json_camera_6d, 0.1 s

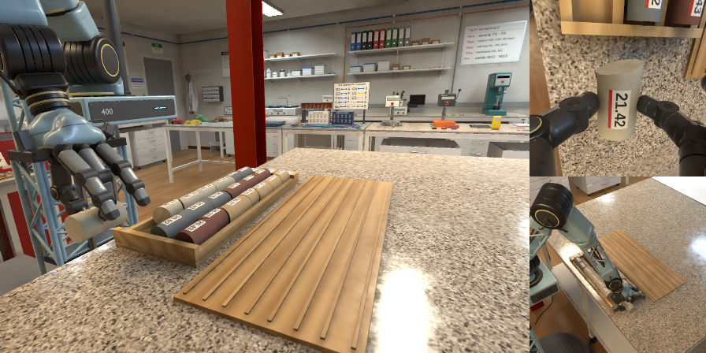R -304 60 514, 30 95 13, 85 -20 -48, 38, tips 0 -31 175, 30 96 176, 0 30 178, -30 95 176. Base. Camera 301, -3 -96 -27
{"arm": {"position": [-0.304, 0.060, 0.514], "rotation": [0.429, -0.251, 0.868, 0.853, -0.204, -0.480], "gripper": 0.038, "thumb": [0.000, -0.031, 0.175], "index": [0.030, 0.096, 0.176], "middle": [0.000, 0.030, 0.178], "ring": [-0.030, 0.095, 0.176]}, "base": [0.000, 0.000, 0.000]}

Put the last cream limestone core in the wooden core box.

{"arm": {"position": [-0.289, 0.048, 0.554], "rotation": [0.428, -0.257, 0.866, 0.878, -0.106, -0.466], "gripper": 0.023, "thumb": [0.000, -0.006, 0.166], "index": [0.030, 0.095, 0.176], "middle": [0.000, -0.010, 0.159], "ring": [-0.030, 0.096, 0.176]}, "base": [0.000, 0.000, 0.000]}
